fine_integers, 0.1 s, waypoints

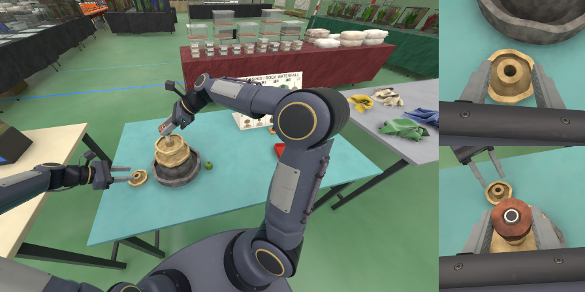R 516 6 248, 18 74 -65, 97 -23 0, 42. L 506 208 66, 20 -74 -64, -97 -25 0, 46. Base. Head -21 47. Camera 47 -28 606, 63 -25 -73, -37 -93 0
51605,559,24777,-19287,-15200,-8913,4170,50601,20797,6592,19454,-15017,9103,4610,0,0,0,-3747,8199

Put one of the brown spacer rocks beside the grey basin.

51635,447,27906,-19255,-15126,-9007,3259,50322,19931,9411,19357,-15065,8987,4910,12,76,0,-3742,8199
